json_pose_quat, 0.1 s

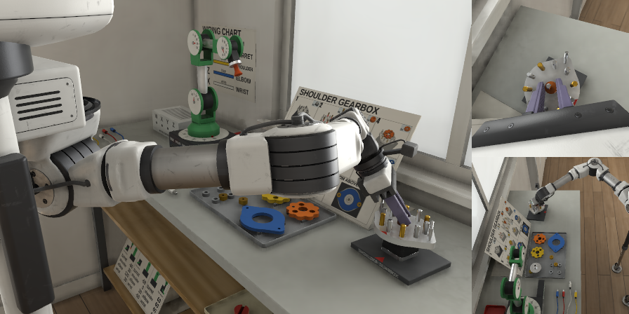R 806 -308 102, 24 -53 -82, -91 -42 0, 23. Base. Camera -10 -605 538, 67 65 -36, 69 -72 0
{"arm": {"position": [0.806, -0.308, 0.102], "rotation": [0.164, 0.803, -0.513, 0.256], "gripper": 0.023}, "base": [0.000, 0.000, 0.000]}

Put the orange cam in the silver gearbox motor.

{"arm": {"position": [0.806, -0.308, 0.096], "gripper": 0.011}}
